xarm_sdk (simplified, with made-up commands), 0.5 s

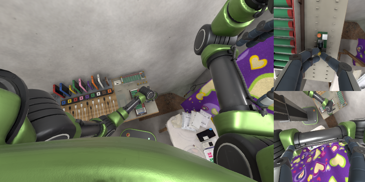R 271 -207 1622, 0 0 -100, 100 0 0, 126, tips 0 -75 146, 12 74 147, -12 74 147. L 436 -38 879, 3 11 -99, 41 -91 -8, 0, tips 0 10 146, 12 -8 147, -12 -5 146. Base. Head 10 66. Camera 93 9 1814, 40 7 -91, 17 -99 0
right.set_servo_cartesian([271.2, -207.1, 1622.0, -179.9, 0.0, 90.0])
right.set_gripper_position(850)
right.move_thumb(0.0, -74.8, 145.6)
right.move_index(11.5, 73.6, 146.7)
right.move_middle(-11.5, 73.6, 146.7)
left.set_servo_cartesian([435.9, -38.4, 879.3, -175.1, -4.1, 24.2])
left.set_gripper_position(0)
left.move_thumb(0.0, 10.1, 145.7)
left.move_index(11.5, -8.2, 146.9)
left.move_middle(-11.5, -5.2, 146.0)
base.move(0.0, 0.0, 0.0)
head.move(9.7, 65.8)

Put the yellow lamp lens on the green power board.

right.set_servo_cartesian([271.1, -207.0, 1622.1, -179.9, 0.0, 90.0])
left.set_servo_cartesian([435.4, -37.4, 877.8, -175.0, -4.0, 24.2])
left.set_gripper_position(77)
left.move_thumb(0.0, 15.5, 145.4)
left.move_index(11.5, -14.0, 146.9)
left.move_middle(-11.5, -12.0, 146.0)
base.move(0.2, 0.0, 0.0)
head.move(9.6, 65.7)
